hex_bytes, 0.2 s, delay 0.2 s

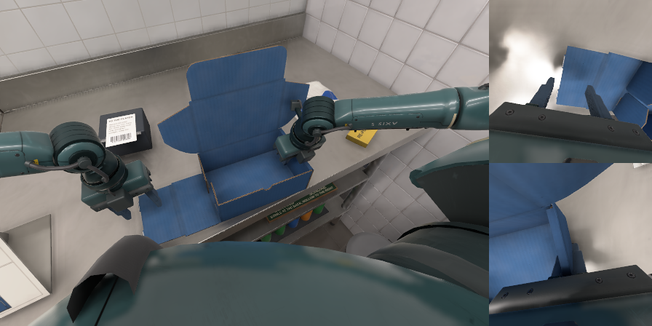R 120 487 405, -11 96 27, 92 -1 39, 9. L -229 459 243, 10 99 5, 91 -11 39, 60. Base. Head -24 51. Camera 506, 0 78 63, 100 0 0

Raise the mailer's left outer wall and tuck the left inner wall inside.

8008018008177FA80AFFF7FF8088A87E380A801757800800800800800
